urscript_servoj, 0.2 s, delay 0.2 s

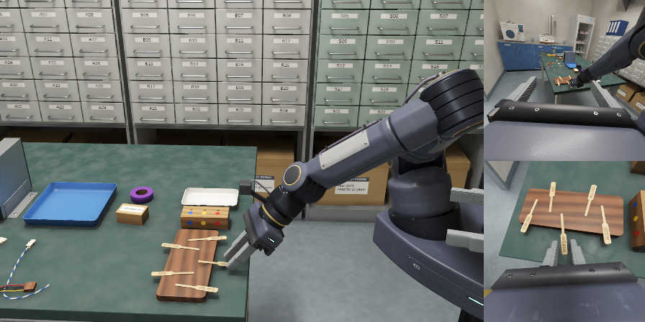R joints 130 -68 102 121 120 24 103, 510 -300 19, 57 -32 -76, -49 -87 0, 24. L joints 4 -1 -5 134 88 59 42, 388 81 270, 48 -87 -7, -88 -48 1, 110. Torso joints 429. Camera 995 359 653, -55 -71 -44, -79 62 -1
servoj([2.2619, -1.1823, 1.7773, 2.1061, 2.0963, 0.4247, 1.8039]) # right
rq_move(200) # right
servoj([0.0687, -0.0187, -0.0826, 2.3411, 1.5403, 1.0368, 0.7333]) # left
rq_move(0) # left
set_torso([0.429])

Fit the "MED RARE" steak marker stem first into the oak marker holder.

servoj([2.2584, -1.2223, 1.7533, 2.1068, 2.0869, 0.4621, 1.8392]) # right
servoj([0.0676, -0.0221, -0.0815, 2.3393, 1.5384, 1.0353, 0.7393]) # left
set_torso([0.428])
